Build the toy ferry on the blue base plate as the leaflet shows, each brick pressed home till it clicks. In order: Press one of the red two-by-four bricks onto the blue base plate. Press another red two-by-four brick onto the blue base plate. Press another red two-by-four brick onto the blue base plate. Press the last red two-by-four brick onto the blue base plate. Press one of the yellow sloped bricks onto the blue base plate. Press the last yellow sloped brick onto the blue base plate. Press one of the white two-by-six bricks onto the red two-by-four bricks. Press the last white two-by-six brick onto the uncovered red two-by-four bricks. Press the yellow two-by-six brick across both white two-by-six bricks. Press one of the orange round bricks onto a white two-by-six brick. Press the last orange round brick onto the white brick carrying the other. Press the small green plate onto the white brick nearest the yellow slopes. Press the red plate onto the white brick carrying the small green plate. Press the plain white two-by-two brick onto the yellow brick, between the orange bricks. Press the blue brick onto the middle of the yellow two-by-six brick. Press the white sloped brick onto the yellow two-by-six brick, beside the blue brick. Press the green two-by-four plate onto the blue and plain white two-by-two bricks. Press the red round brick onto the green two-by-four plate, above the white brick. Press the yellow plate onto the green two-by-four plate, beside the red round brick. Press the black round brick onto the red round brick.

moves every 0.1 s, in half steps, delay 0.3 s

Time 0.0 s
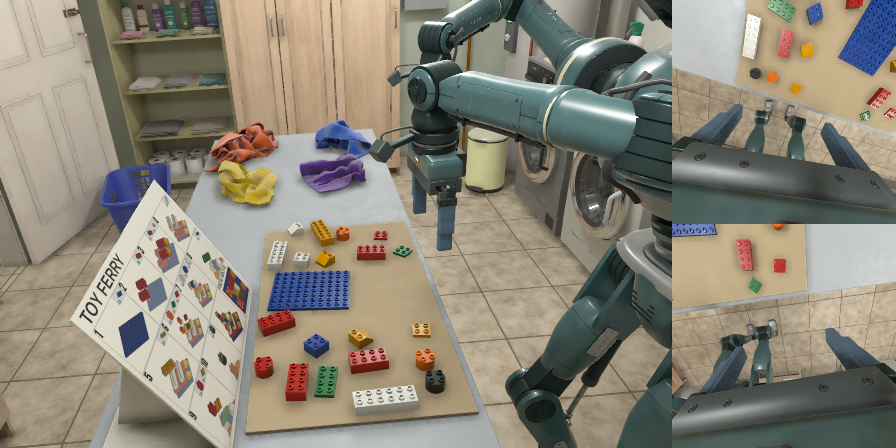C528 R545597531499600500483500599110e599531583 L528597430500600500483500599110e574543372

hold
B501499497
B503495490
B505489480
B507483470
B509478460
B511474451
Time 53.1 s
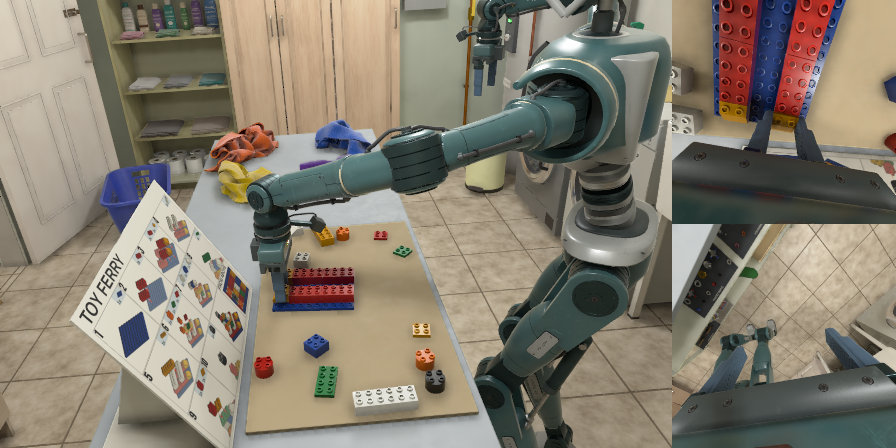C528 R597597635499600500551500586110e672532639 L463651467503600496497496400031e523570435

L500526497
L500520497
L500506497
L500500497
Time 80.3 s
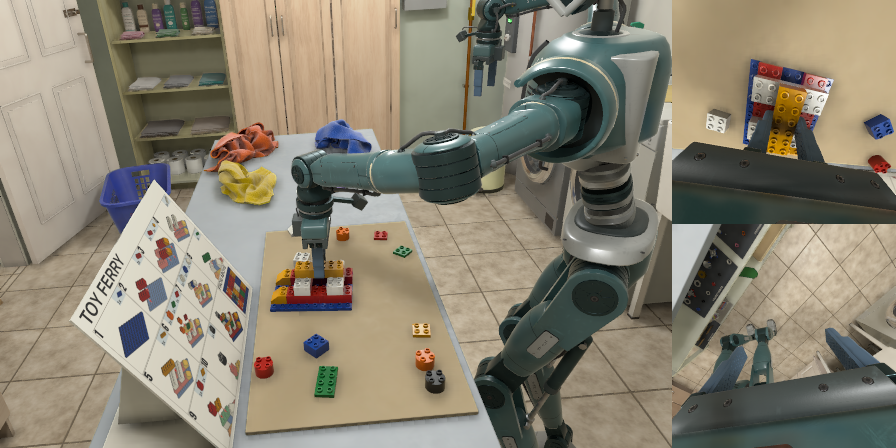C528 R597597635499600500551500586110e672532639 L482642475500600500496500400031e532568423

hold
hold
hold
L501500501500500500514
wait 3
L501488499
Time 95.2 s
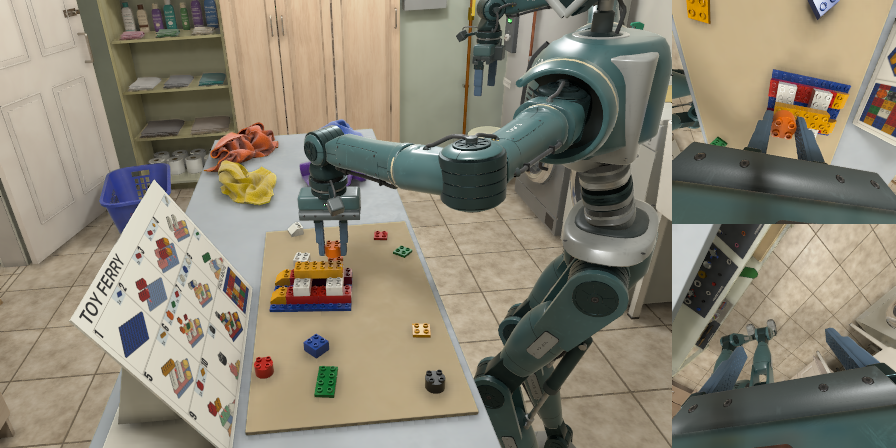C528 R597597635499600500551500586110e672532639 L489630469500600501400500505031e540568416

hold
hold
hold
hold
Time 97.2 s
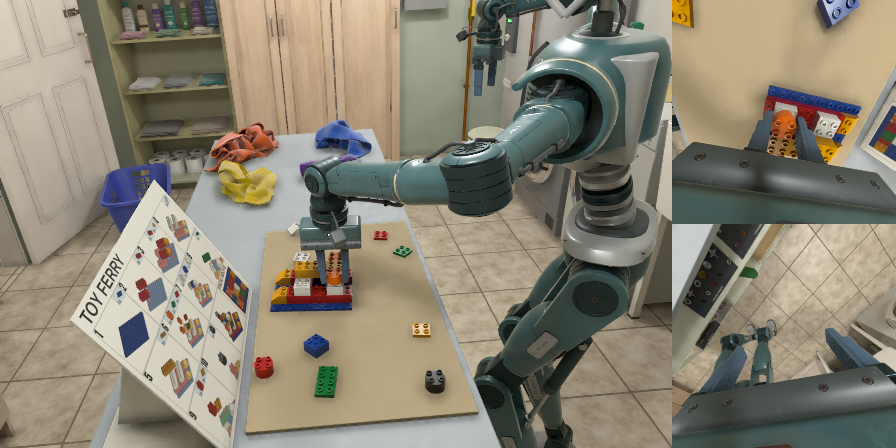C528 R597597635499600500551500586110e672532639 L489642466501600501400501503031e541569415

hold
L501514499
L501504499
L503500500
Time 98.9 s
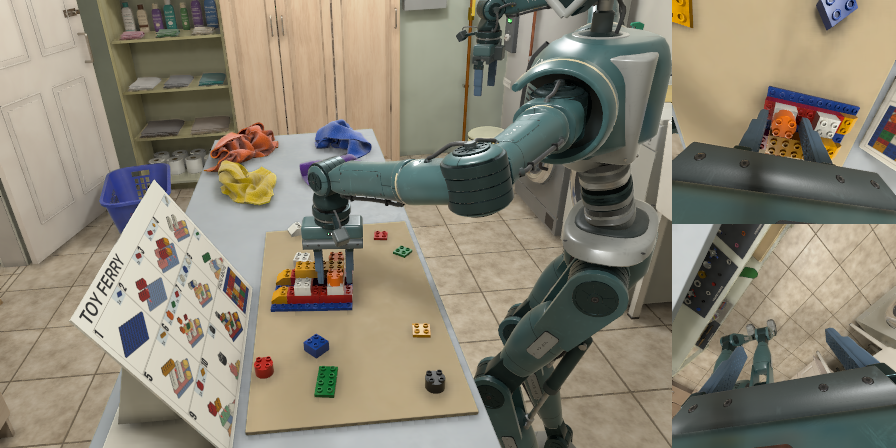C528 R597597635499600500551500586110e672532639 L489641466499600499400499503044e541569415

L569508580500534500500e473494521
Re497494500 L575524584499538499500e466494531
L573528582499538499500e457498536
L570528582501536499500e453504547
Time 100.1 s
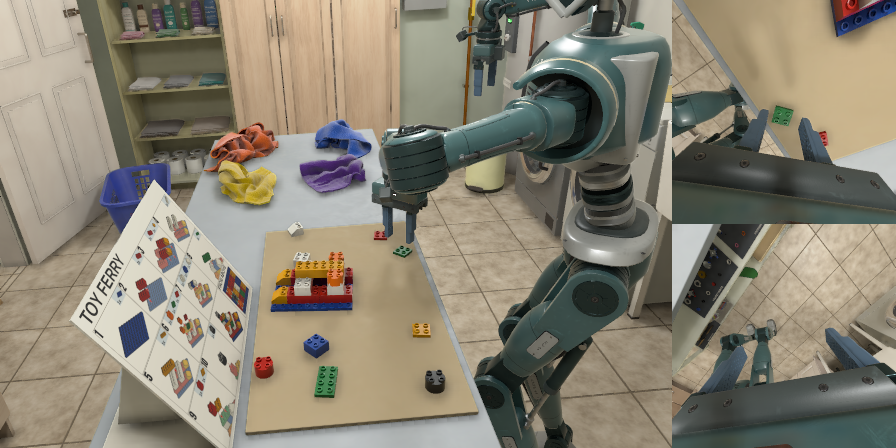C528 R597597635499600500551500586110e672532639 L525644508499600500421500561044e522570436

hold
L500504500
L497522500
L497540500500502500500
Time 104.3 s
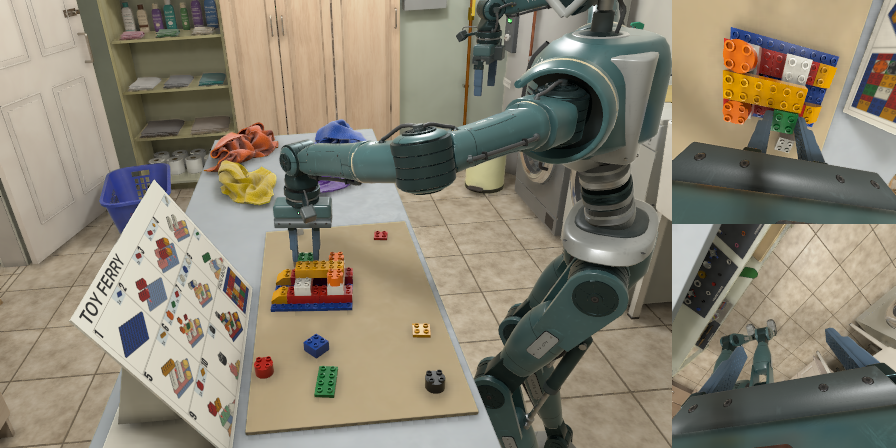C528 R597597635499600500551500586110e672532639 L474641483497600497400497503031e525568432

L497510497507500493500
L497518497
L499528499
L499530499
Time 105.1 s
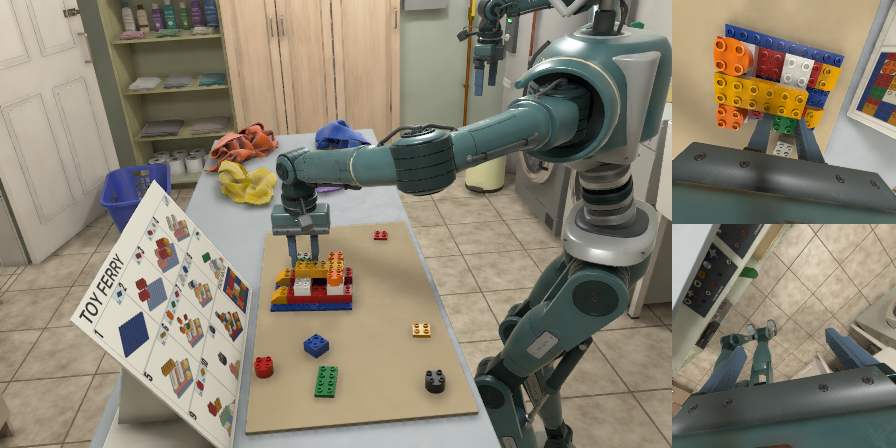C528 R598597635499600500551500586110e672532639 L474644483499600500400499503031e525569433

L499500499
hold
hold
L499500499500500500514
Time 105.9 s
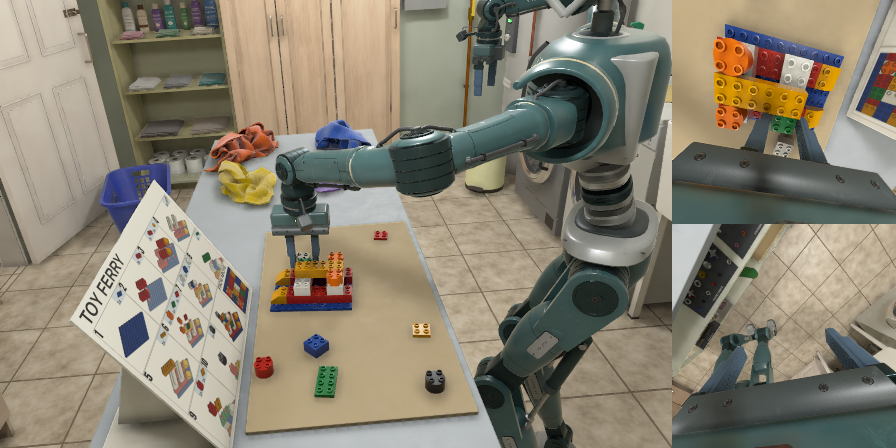C528 R597597635499600500551500586110e672532639 L473644483500600500400500503040e525569432

L501480501
L503458503
L517448519
L537452539500502500500
L555476558
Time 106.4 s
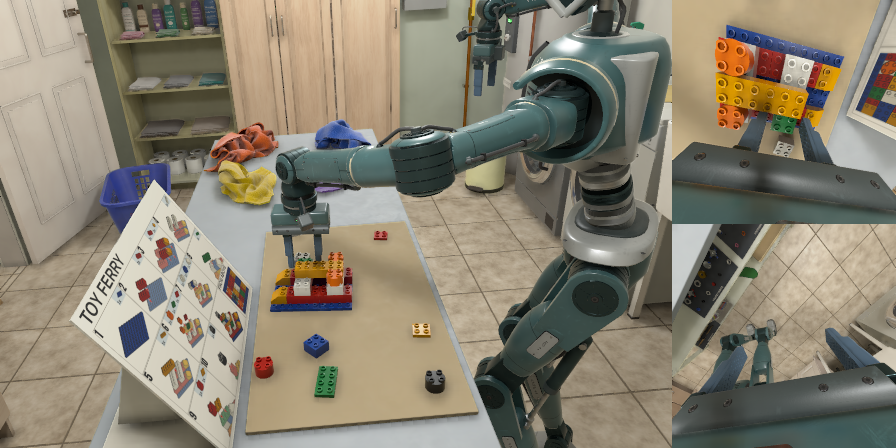C528 R597597635499600500551500586110e672532639 L474643483500600500400500503045e525569432

L564504569499504499500e487494522
L569522575500504497500e481498527
L568526573501504499500e481502530
L568528573
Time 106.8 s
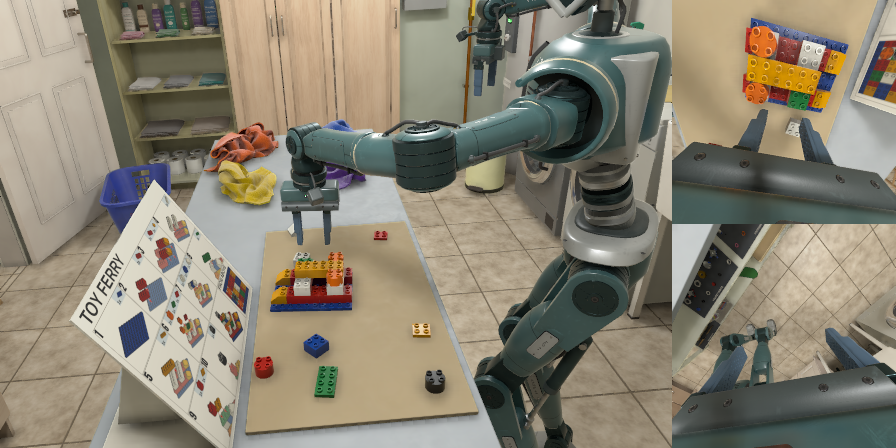C528 R597597635499600500551500586110e672532639 L480634490499600500400499504045e525567432

L569528575500504500500
L568526573
L567526572501504499500
L563524567
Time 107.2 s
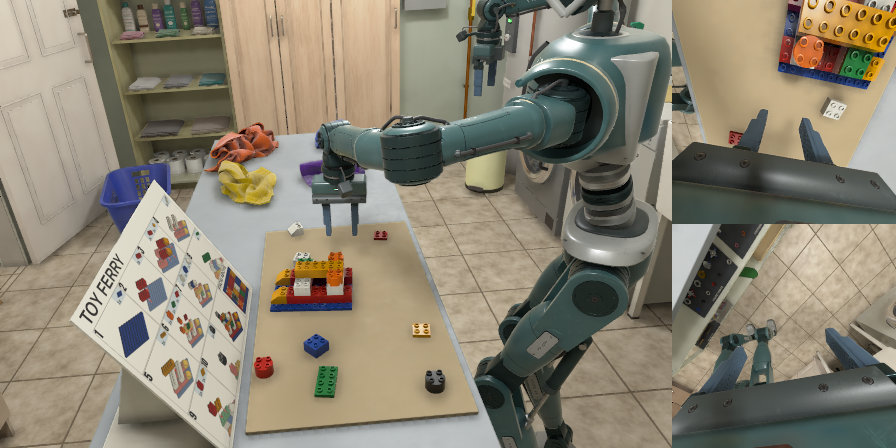C528 R597597635499600500551500586110e672532639 L494639506500600500400500506045e521567438

L557522561500502500500e480508558
L543518548500502500500e484504549
L531514534
L516506518
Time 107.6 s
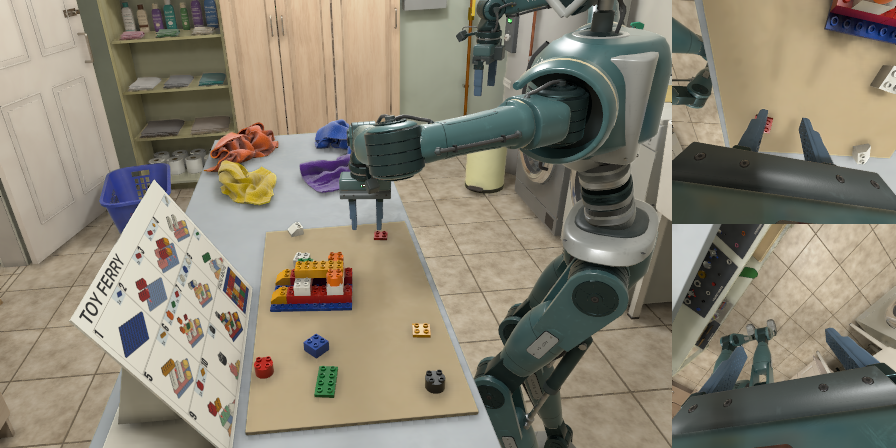C528 R597597635499600500551500586110e672532639 L508644521500600500400500509045e516570449

hold
hold
hold
hold
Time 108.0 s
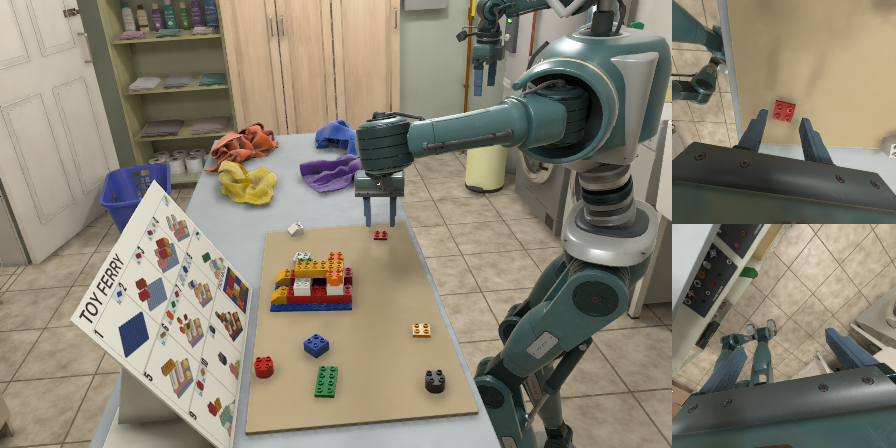C528 R597597635499600500551500586110e672532639 L515647529500600500400500510045e513571457

L500522500500502500500
L500542500
L500540500
L499524499
L500512500
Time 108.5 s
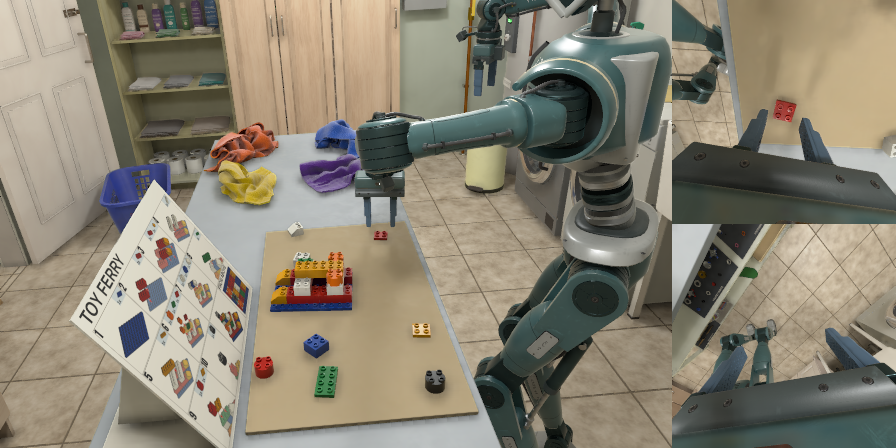C528 R597597635499600500551500586110e672532639 L515648529500600501401500510045e513571458

L500510500
hold
hold
L500500500500500500476
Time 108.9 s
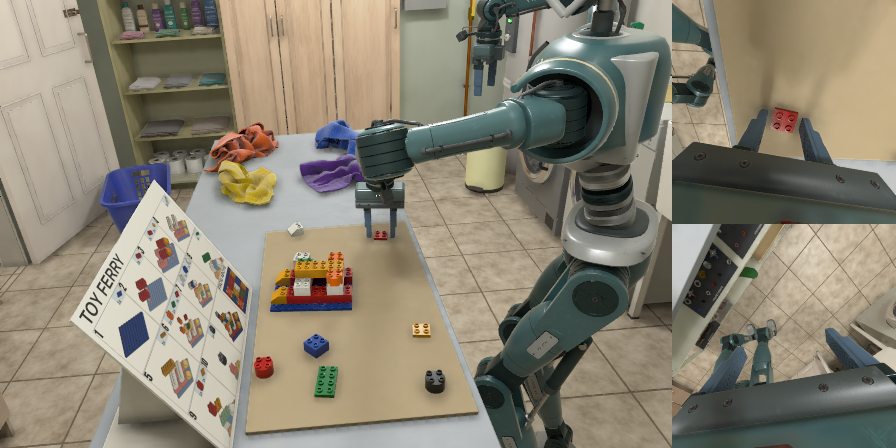C528 R597597635499600500551500586110e672532639 L515654529500600500401500511045e513574459

hold
hold
hold
L500496500
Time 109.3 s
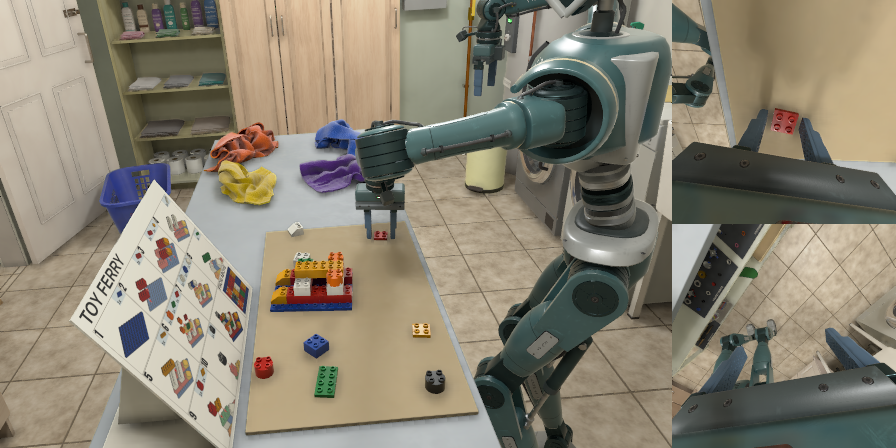C528 R597597635499600500551500586110e672532639 L515655529500600500401500511042e513575459

L496480496
L491460487
L477452465500498500500
L459454442
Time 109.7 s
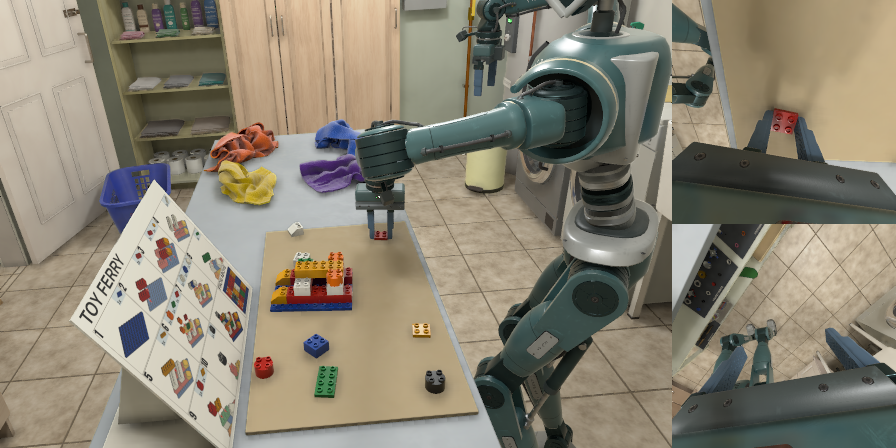C528 R597597635499600500551500586110e672532639 L515655529500600500401500511031e513575459

L449460425499498499500
L444466419500496500500e530480428
L443470415e532484428
L443472415500498500500e538488437
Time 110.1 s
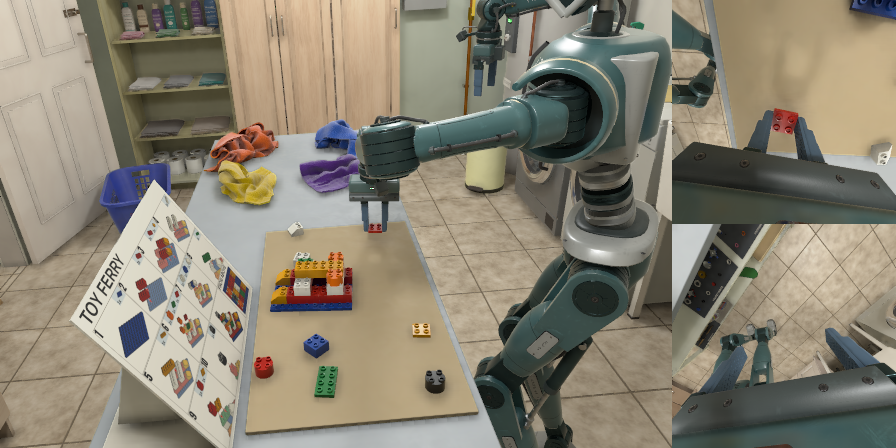C528 R597597635499600500551500586110e672532639 L510646522500600500400500510031e516570450

L441472416500498500500
L441470416500496500500
L440470414499496501500
L443472415499496501500
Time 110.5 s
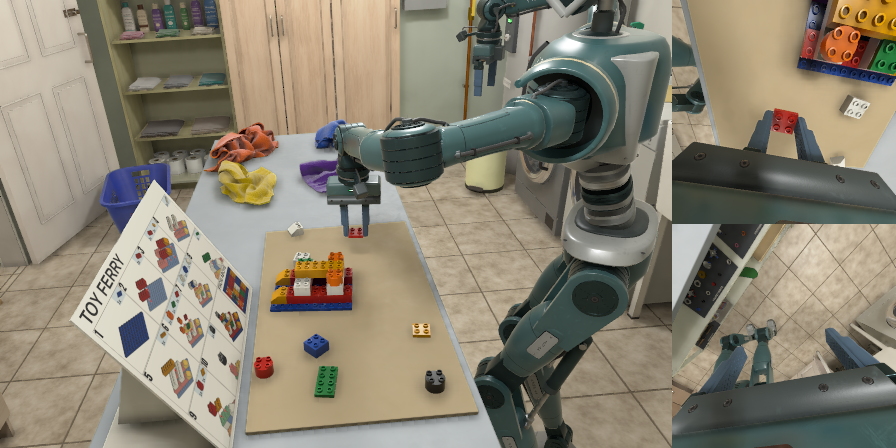C528 R597597635499600500551500586110e672532639 L500640506500600501400500508031e523567435

L441472416
L441476416500498500500
L446492422500496500500
L453510432
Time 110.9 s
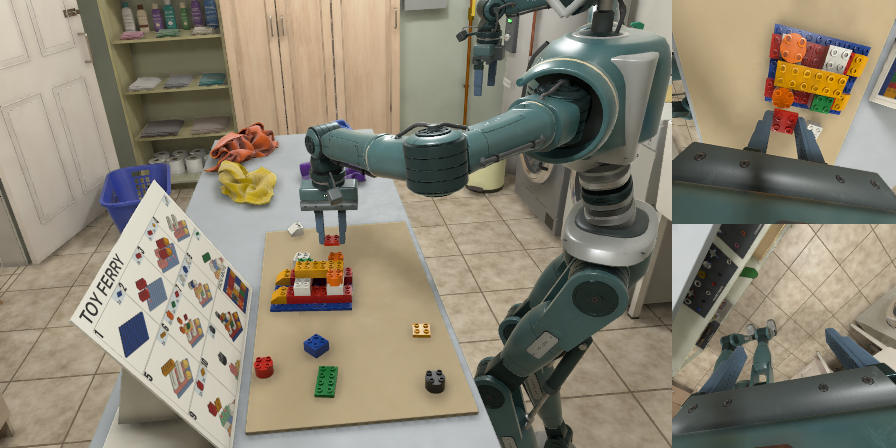C528 R597597635499600500551500586110e672532639 L487633486500600501400500505031e530567426

L469528456
L486534478
L496524493
L499510499
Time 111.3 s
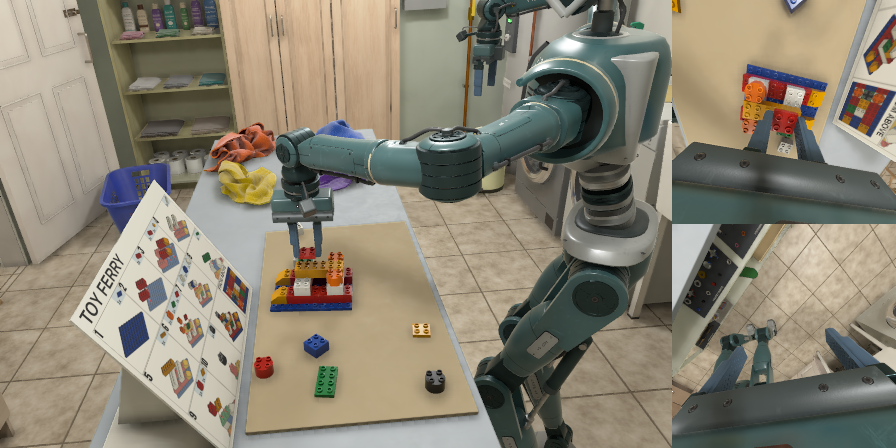C528 R597597635499600500551500586110e672532639 L477630471500600501400500503031e533567422

hold
hold
L500518500503500503500
L500536500505500506500
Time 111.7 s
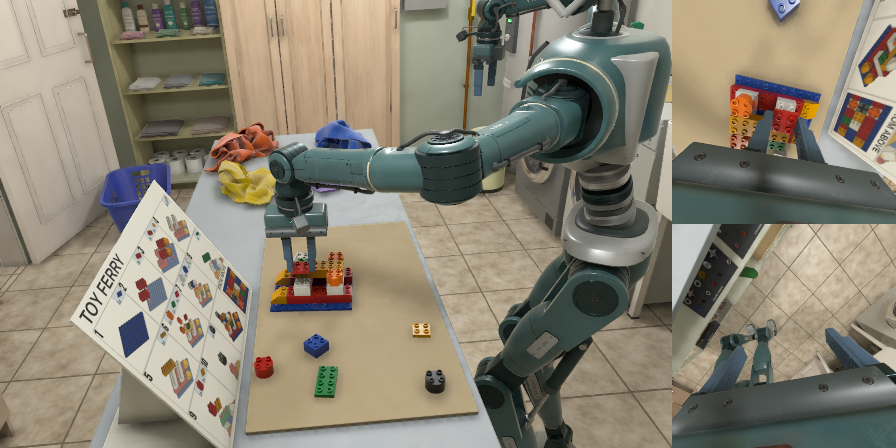C528 R597597635499600500551500586110e672532639 L474636466500600500400500503031e533568423

L501538499505500506500
L500526500
L497514505
L494508508
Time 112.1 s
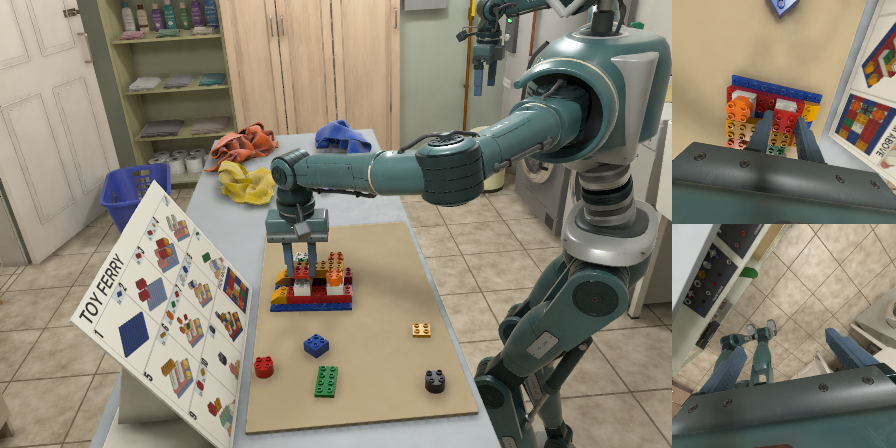C528 R597597635499600500551500586110e672532639 L474638466499600501400499503031e533569422

L495506507496500496500e485494513
L497508503495500494500
L499518501496500496500
L499528501
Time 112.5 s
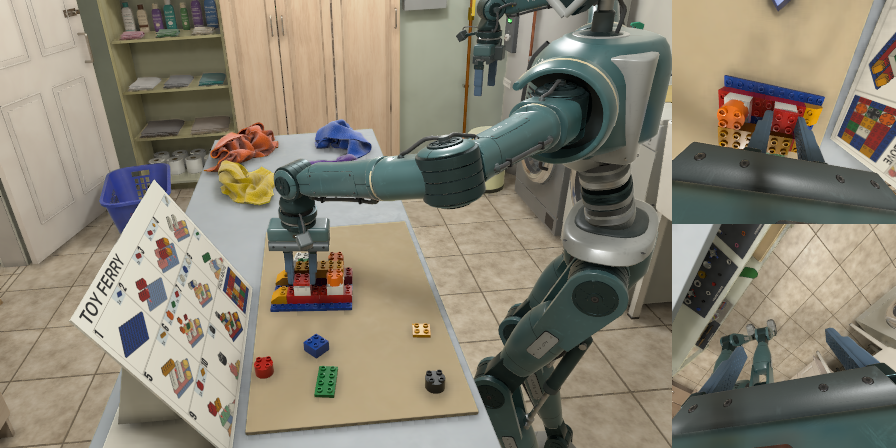C528 R597597635499600500551500586110e672532639 L473643467497600503400497503031e533569422

L499530501
L499526501
L499516501
L500504500
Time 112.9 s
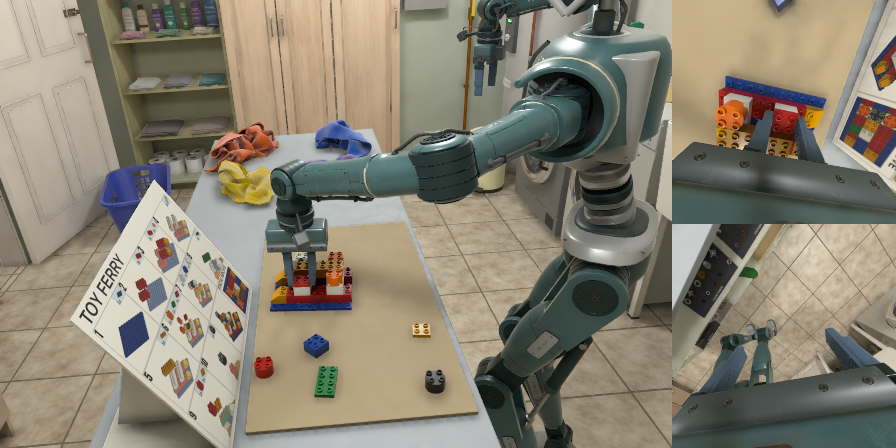C528 R598597635499600500551500586110e672532639 L473644467500600500400500503031e531569425

L499502501
L499500501
hold
hold
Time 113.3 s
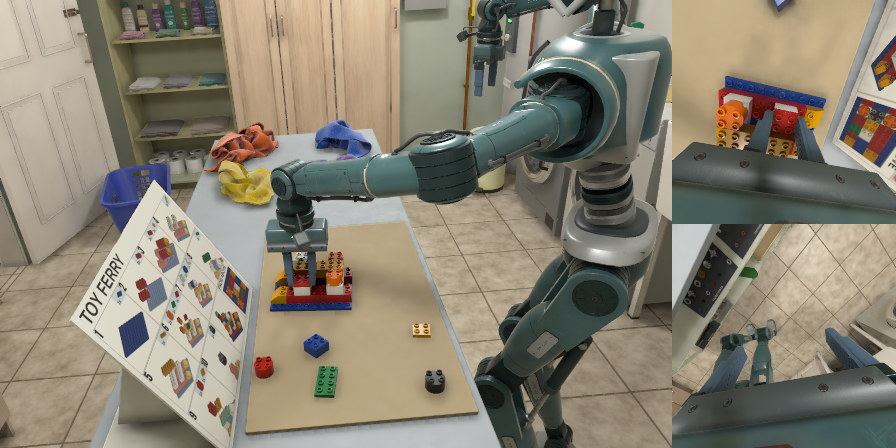C528 R598597635499600500551500586110e672532639 L473644467500600500400500503031e531569424

L500500500500500500514
hold
L500500500
hold
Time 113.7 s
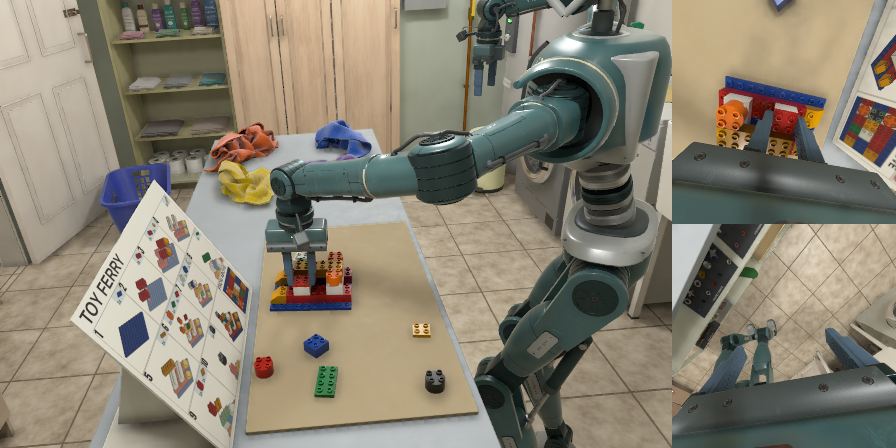C528 R597597635499600500551500586110e672532639 L473644467500600500400500503032e531569425

L500498500
L500480500
L500458503
L499442520500502500500
L498440540500504500500
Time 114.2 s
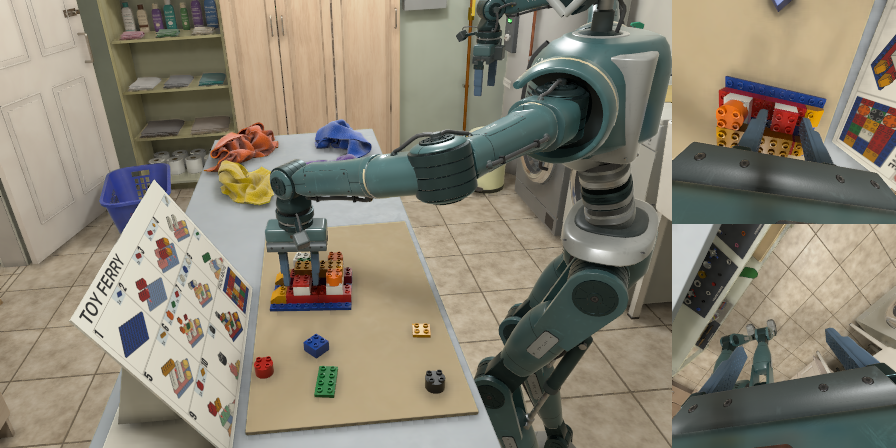C528 R597597635499600500551500586110e672532639 L473644467500600500400500503045e531569425

L495472566500506500500
L494508586500508500500
Re500502500 L493534595499510499500e454500565
L492542593500510500500e456502568
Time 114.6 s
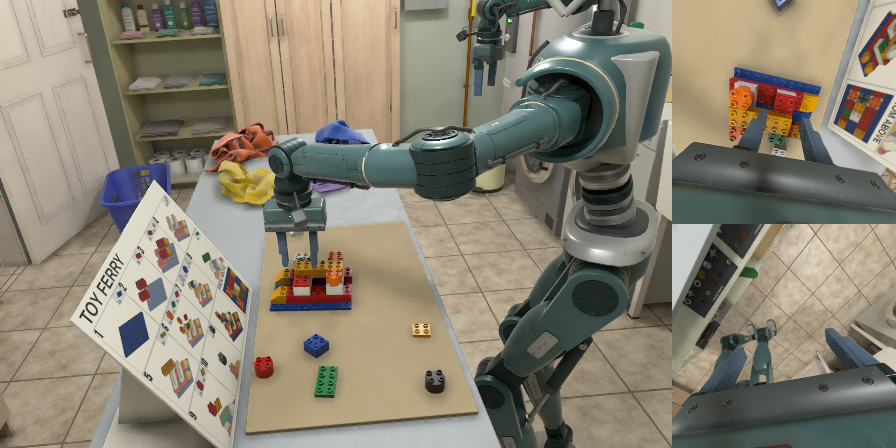C528 R597597635499600500551500586110e672532639 L473633471500600500400500504045e530567425

L492544585500510500500
L494542572500508500500
L496538552
L497532532501504501500
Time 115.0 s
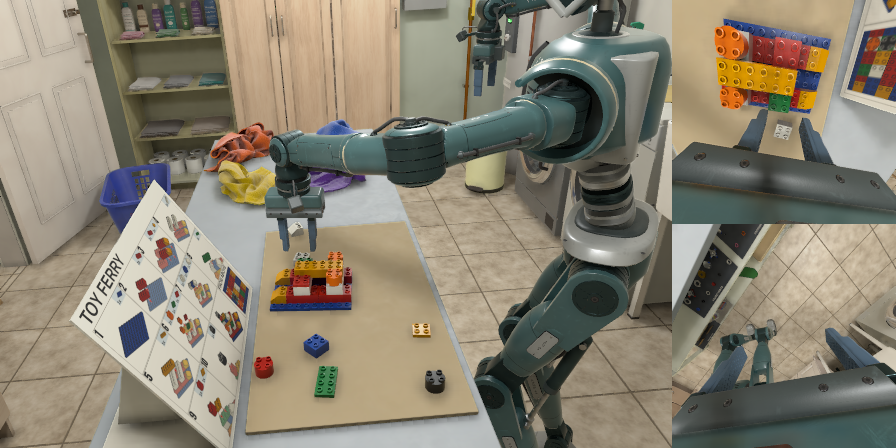C528 R597597635499600500551500586110e672532639 L471638490500600500401500511045e521567438

L499518514
hold
L500500500
hold
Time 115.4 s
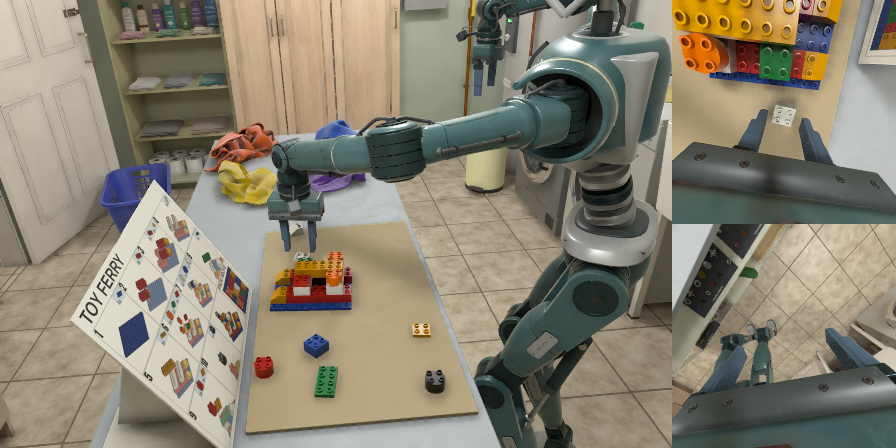C528 R597597635499600500551500586110e672532639 L470646501500600500401500515045e517570448

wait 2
L500510500
L500520500
L500528500
L500528500
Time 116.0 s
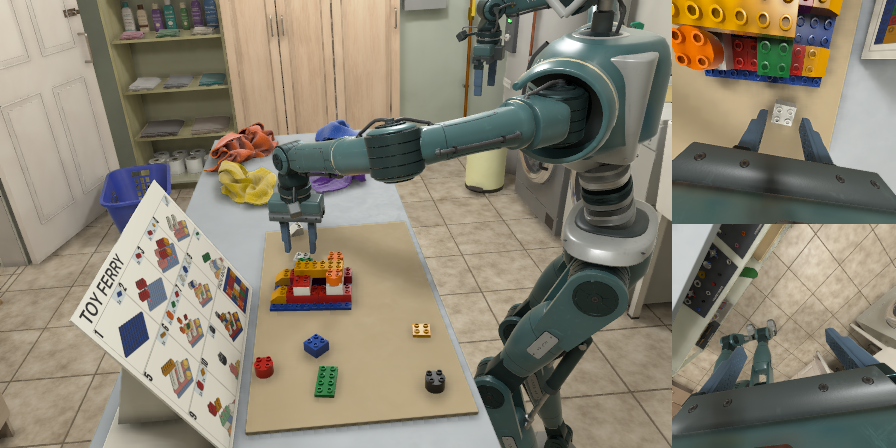C528 R597597635499600500551500586110e672532639 L470647502500600500401500516045e517570448

L501522499
L500512500
L500506500
hold
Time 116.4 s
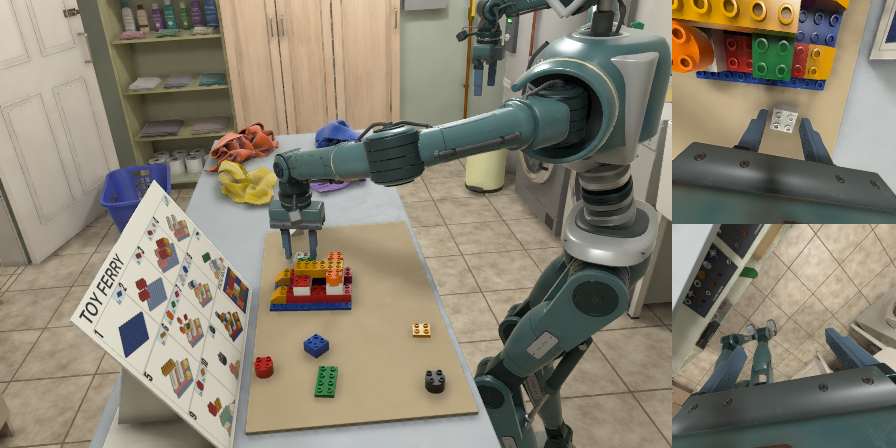C528 R597597635499600500551500586110e672532639 L470652502500600500401500516045e516572449

hold
L500500500500500500476
hold
hold
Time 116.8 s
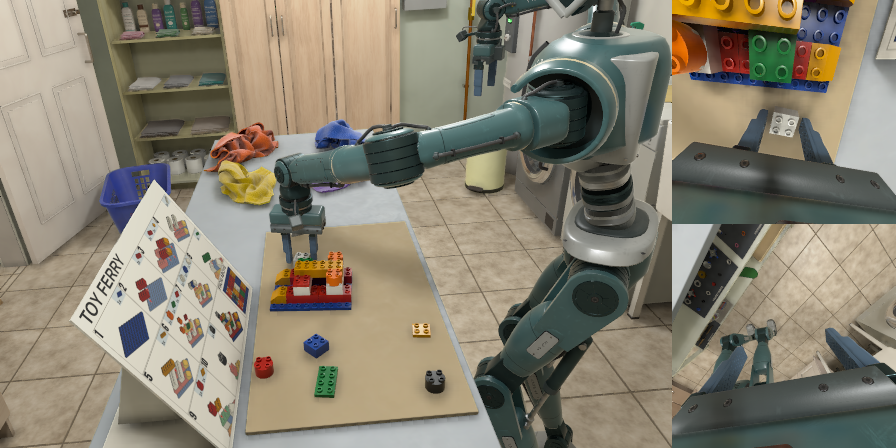C528 R597597635499600500551500586110e672532639 L470654502500600500401500516045e516573449

hold
hold
hold
L500496500
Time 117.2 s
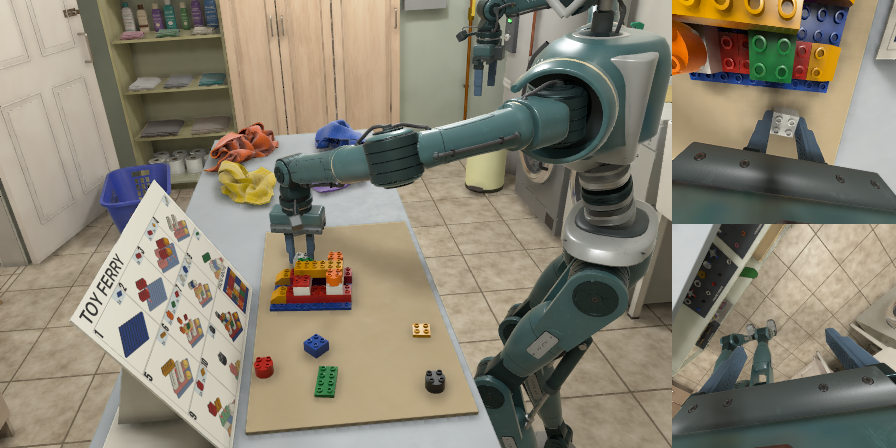C528 R597597635499600500551500586110e672532639 L470654502500600500401500516031e516573449

L501478499
L503458495
L512442481500498500500
L525434465499494499500
L536436447500492500500
L545444436501490499500
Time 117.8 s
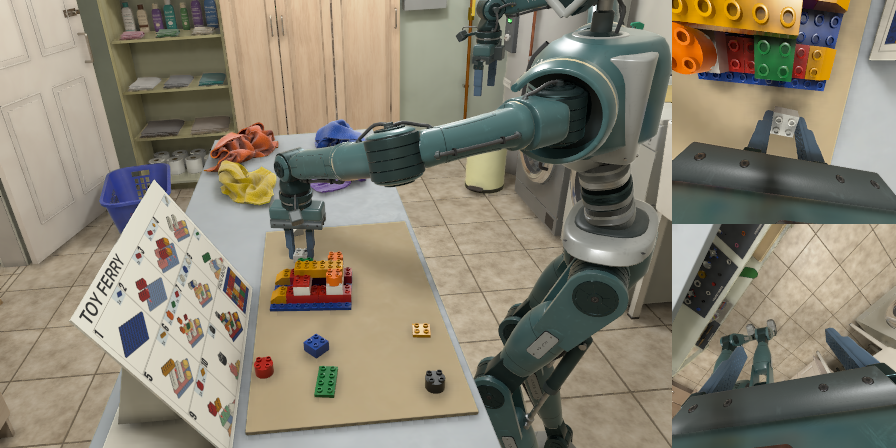C528 R597597635499600500551500586110e672532639 L470649501499600500401499516031e517571448

L549448429500490497500
L551454428499490499500
L548474431499490499500
L542496439500492500500
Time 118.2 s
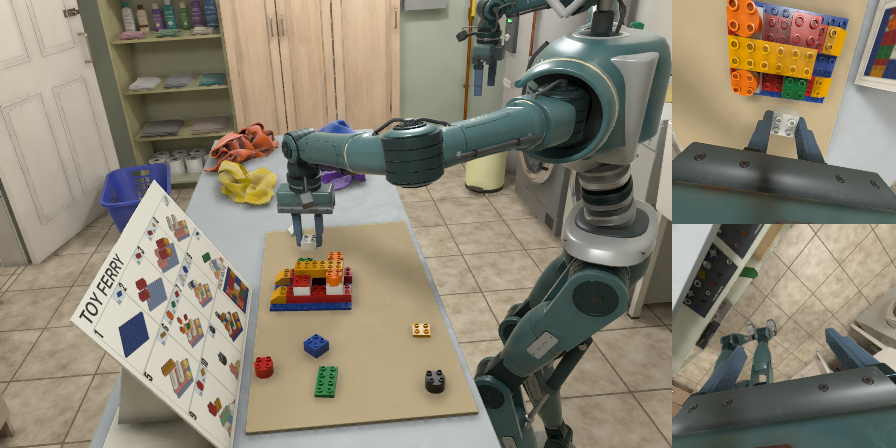C528 R597597635499600500551500586110e672532639 L477636492499600501401499510031e523567434

L528516459
L512528481499498499500
L503524495
hold
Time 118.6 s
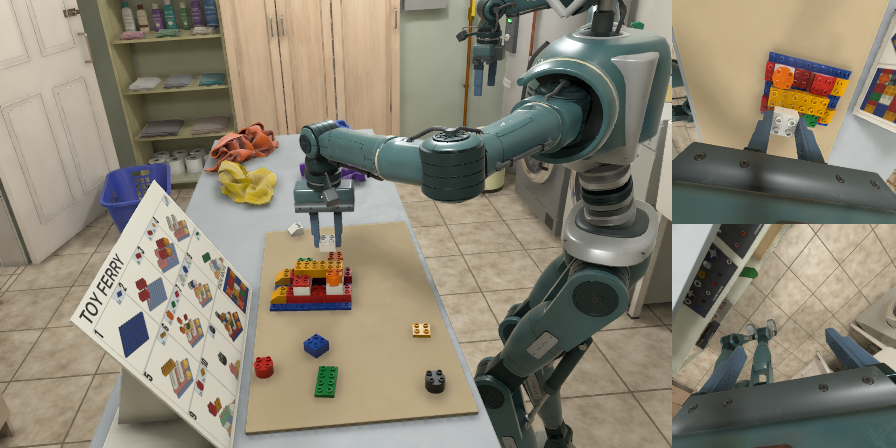C528 R597597635499600500551500586110e672532639 L487630477499600500400499504031e535567420

hold
hold
L499510501497500497500
L499518501495500494500
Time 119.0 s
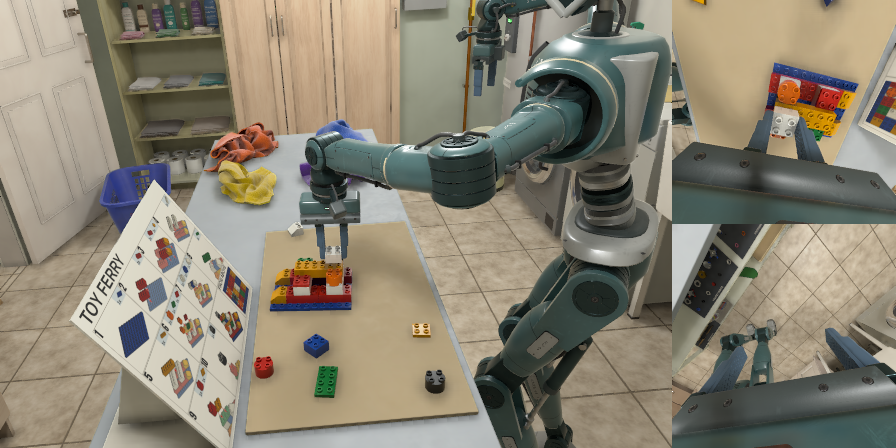C528 R597597635499600500551500586110e672532639 L489634475500600500400500503031e537568419

L501516499495500494500
L504508496
L506506495503498503500
L504510496505498506500
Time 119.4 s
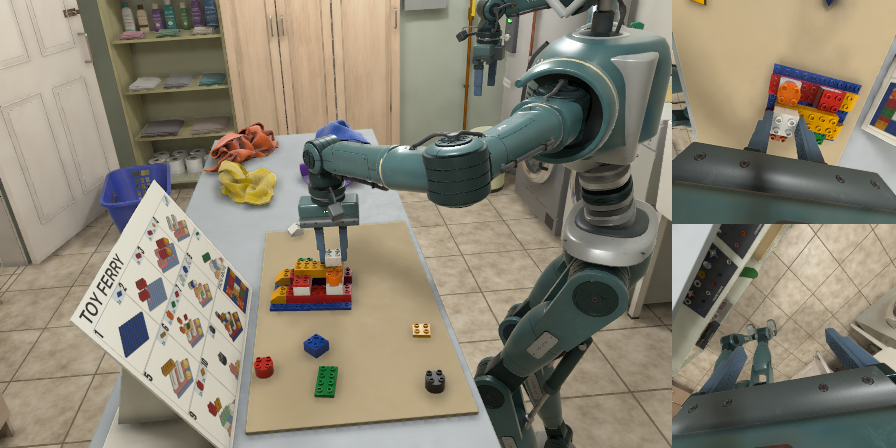C528 R597597635499600500551500586110e672532639 L489636475503600497400503503031e535568420

L503518497504500504500
L501528499
L500530497
hold
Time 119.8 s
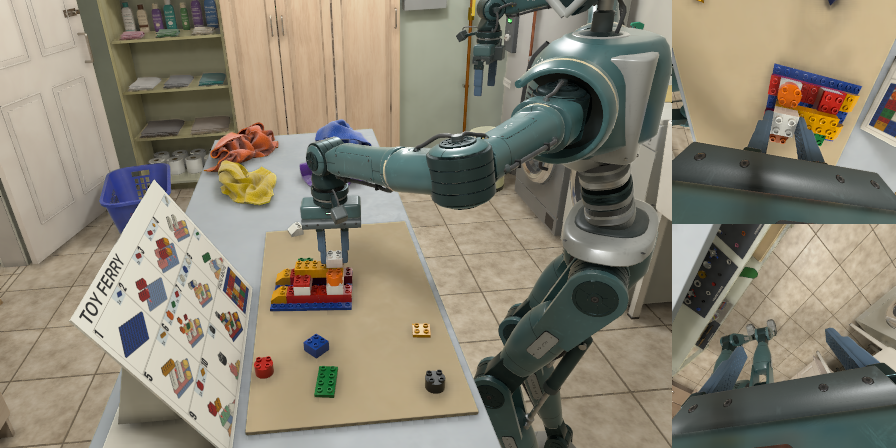C528 R597597635499600500551500586110e672532639 L489637475500600500400500502031e536568419

L502514496
L503504497
L501500499
hold
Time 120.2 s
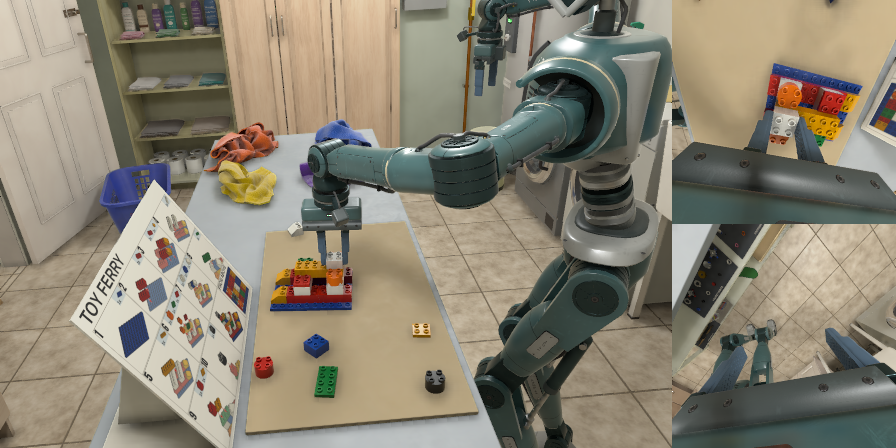C528 R598597635499600500551500586110e672532639 L489638475499600500400499502031e536568419

hold
hold
L501500499500500497514
hold
L499500499500500500500
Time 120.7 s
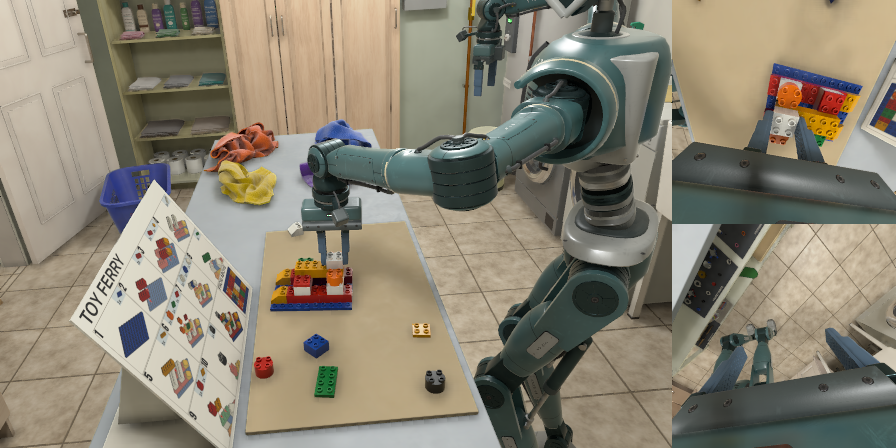C528 R597597635499600500551500586110e672532639 L489638475499600500400499502031e537568419

hold
L500496500
L501480499
L499462493500502500500
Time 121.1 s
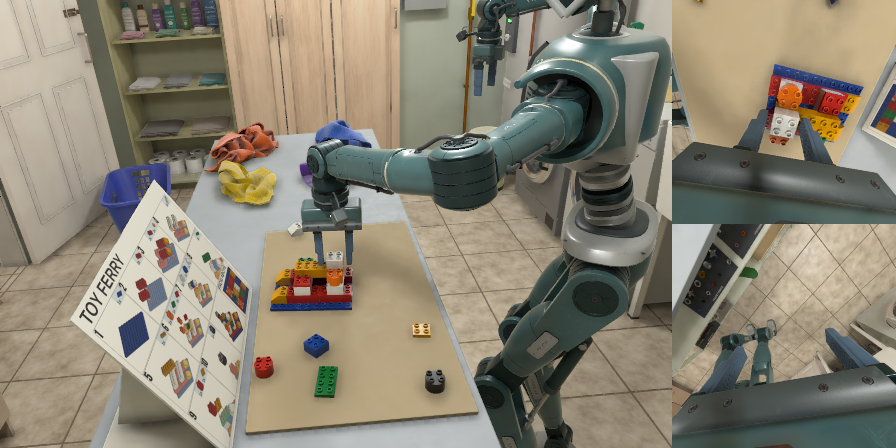C528 R597597635499600500551500586110e672532639 L489638474500600500400500502045e537568419

L493462474500510500500
L490476450500520500500
L487498434500528500500
L486514430500532500500
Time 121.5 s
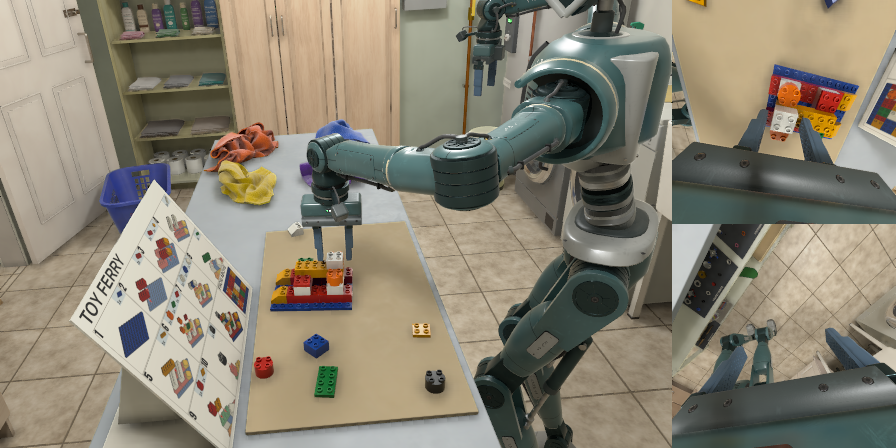C528 R597597635499600500551500586110e672532639 L489634474500600500400500503045e538568418

L486524430500534500500
L485526433500534500500
L487526431500536500500
L485526433500536503500
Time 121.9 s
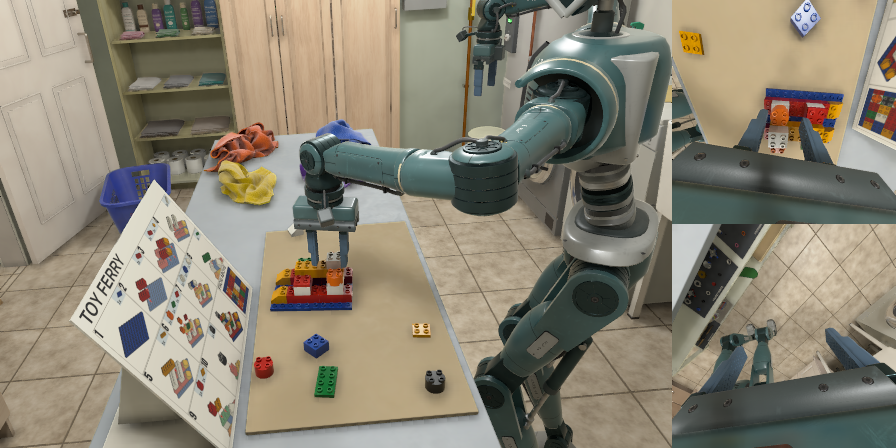C528 R597597635499600500551500586110e672532639 L487632461500600500402500521045e543568413

L486528430500536503500
L485528433499534501500
L486528440500532500500
L489528448500528500500
